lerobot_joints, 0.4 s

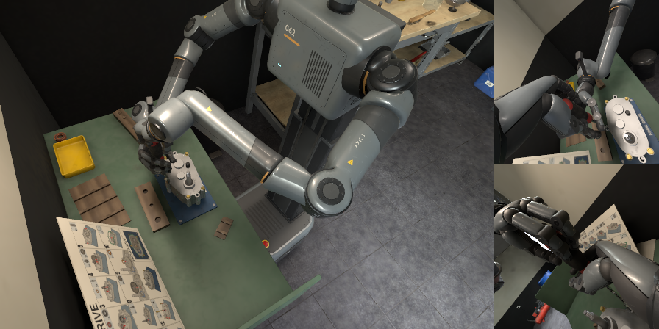R joints 17 51 -51 83 -9 47 140, 506 -90 1085, -31 95 -1, 95 31 0, 4, tips 17 37 124, 24 58 125, 6 57 125, -14 57 121. L joints 63 31 -60 101 74 -63 -7, 515 -114 1140, -1 1 -100, -14 99 1, 34, tips 19 -23 123, 26 -71 124, 6 -77 124, -13 -40 62. Torso joints 843. Base. Camera 698 392 1807, -42 -39 -82, -77 63 10
{"right_j1.pos": 17.4, "right_j2.pos": 50.6, "right_j3.pos": -51.4, "right_j4.pos": 82.8, "right_j5.pos": -8.6, "right_j6.pos": 47.4, "right_j7.pos": 139.5, "right_grip.pos": 4, "right_thumb_x.pos": 16.8, "right_thumb_y.pos": 36.8, "right_thumb_z.pos": 123.7, "right_index_x.pos": 24.4, "right_index_y.pos": 57.6, "right_index_z.pos": 125.0, "right_middle_x.pos": 5.6, "right_middle_y.pos": 57.1, "right_middle_z.pos": 124.8, "right_ring_x.pos": -13.5, "right_ring_y.pos": 57.4, "right_ring_z.pos": 120.9, "left_j1.pos": 62.6, "left_j2.pos": 30.6, "left_j3.pos": -59.8, "left_j4.pos": 101.0, "left_j5.pos": 74.4, "left_j6.pos": -63.0, "left_j7.pos": -6.7, "left_grip.pos": 36, "left_thumb_x.pos": 18.6, "left_thumb_y.pos": -23.1, "left_thumb_z.pos": 123.0, "left_index_x.pos": 25.8, "left_index_y.pos": -71.3, "left_index_z.pos": 123.8, "left_middle_x.pos": 5.6, "left_middle_y.pos": -76.5, "left_middle_z.pos": 124.2, "left_ring_x.pos": -13.2, "left_ring_y.pos": -40.3, "left_ring_z.pos": 62.4, "t1.pos": 843.2, "forward.pos": 0.0, "left.pos": 0.0, "turn_left.pos": 0.0}

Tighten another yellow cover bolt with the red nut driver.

{"right_j1.pos": 17.2, "right_j2.pos": 50.6, "right_j3.pos": -51.2, "right_j4.pos": 82.9, "right_j5.pos": -8.6, "right_j6.pos": 47.2, "right_j7.pos": 139.4, "right_grip.pos": 3, "right_thumb_x.pos": 16.7, "right_thumb_y.pos": 37.9, "right_thumb_z.pos": 123.2, "right_index_x.pos": 24.3, "right_index_y.pos": 57.1, "right_index_z.pos": 124.3, "right_middle_x.pos": 5.6, "right_middle_y.pos": 57.4, "right_middle_z.pos": 124.7, "right_ring_x.pos": -13.9, "right_ring_y.pos": 57.7, "right_ring_z.pos": 120.9, "left_j1.pos": 56.4, "left_j2.pos": 25.6, "left_j3.pos": -63.7, "left_j4.pos": 109.2, "left_j5.pos": 33.6, "left_j6.pos": -78.2, "left_j7.pos": 54.4, "left_grip.pos": 43, "left_thumb_x.pos": 16.7, "left_thumb_y.pos": -20.3, "left_thumb_z.pos": 123.4, "left_index_x.pos": 26.2, "left_index_y.pos": -77.2, "left_index_z.pos": 124.1, "left_middle_x.pos": 5.6, "left_middle_y.pos": -78.0, "left_middle_z.pos": 124.2, "left_ring_x.pos": -13.2, "left_ring_y.pos": -40.4, "left_ring_z.pos": 66.3, "t1.pos": 843.3, "forward.pos": 0.0, "left.pos": 0.0, "turn_left.pos": 0.0}
